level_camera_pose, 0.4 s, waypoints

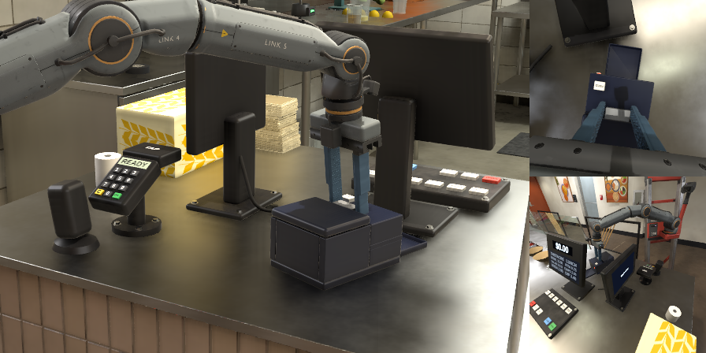R 157 514 1498, 10 99 9, 65 1 -76, 53. Camera 625, 0 30 96, 100 -1 0
R539629624510599509565501424053

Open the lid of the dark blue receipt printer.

R539628625510599509565501424047
